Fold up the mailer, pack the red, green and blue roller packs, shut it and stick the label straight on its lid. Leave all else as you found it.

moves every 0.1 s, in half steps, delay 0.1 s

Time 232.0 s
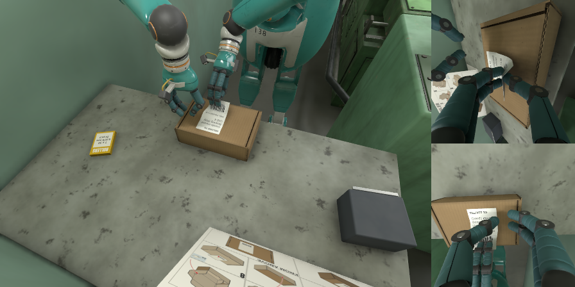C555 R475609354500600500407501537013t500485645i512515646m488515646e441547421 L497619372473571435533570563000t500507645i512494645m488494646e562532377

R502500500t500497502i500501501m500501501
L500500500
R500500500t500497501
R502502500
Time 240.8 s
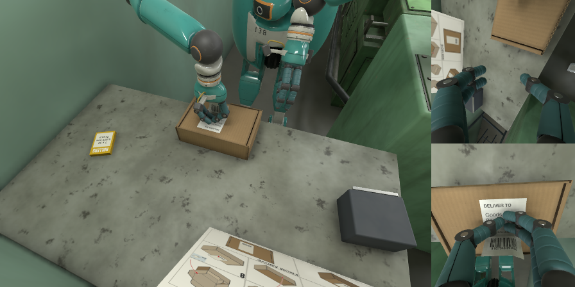C555 R492624359500600499407500537000t500494641i512508643m488508643e446555417 L543604356482587455509547588059t500539645i512463647m488463647e615518365

hold
Ri500507504 L502502496
hold
hold
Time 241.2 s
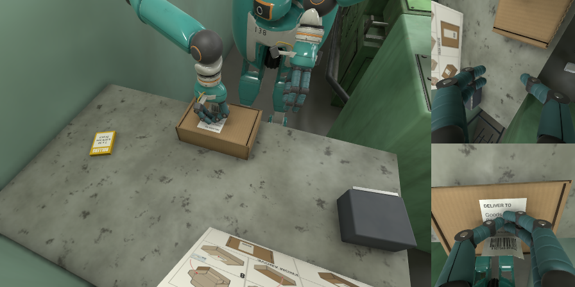C555 R492624359500600499407501537000t500494641i512508643m488508643e446555417 L546604355482588457507545589059t500539645i512463647m488463647e621518366

hold
R502528504
R502522504
R502518504
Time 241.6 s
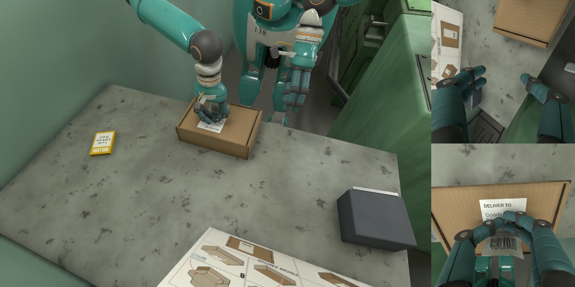C555 R492624359500600499407501537000t500493641i512508643m488508643e446555417 L546604355482588456507545589059t500539645i512463647m488463647e621518366

R503516508
R508516519 L500500498
R513516535t500494503
R516516543
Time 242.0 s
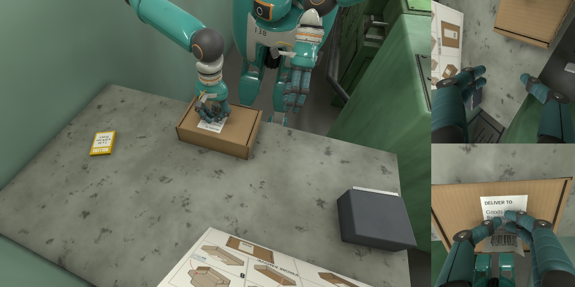C555 R493623361500600499407501537004t500489643i512510645m488510645e446555417 L546604354482588456507545589059t500539645i512463647m488463647e621518366

R514516545
R514516543
R516516545
R516516545
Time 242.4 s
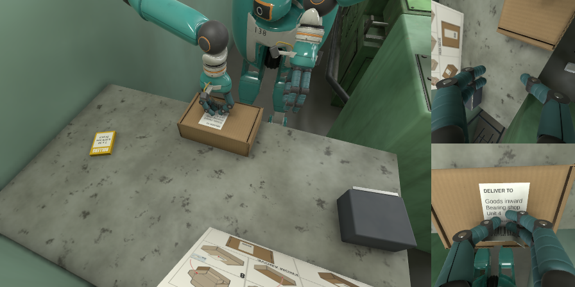C555 R496623368500600498407501537007t500488644i512512645m488512645e443554420 L546604354482588456507545589059t500539645i512463647m488463647e621518366

R514516543
R511516531
hold
hold
